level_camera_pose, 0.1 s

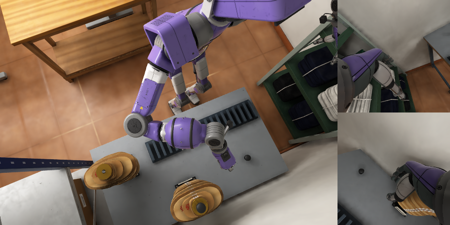R 233 950 25, -1 100 0, 58 1 -82, 44, tips 15 18 124, 24 76 125, 6 76 126, -10 40 66. L 699 864 486, 0 100 0, -55 0 83, 96, tips 15 12 123, 21 -106 124, 4 -106 125, -13 -107 122. Base. Camera 1187, 0 97 23, 100 0 0
R558737256499600500558501418044t500500500i500500500m500500500r500500500 L675716371500600500445500583096t500500500i500500500m500500500r500500500 B500500500

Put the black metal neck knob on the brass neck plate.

R570746256500600500558500419043m500499500 L675716372500600500445500583096
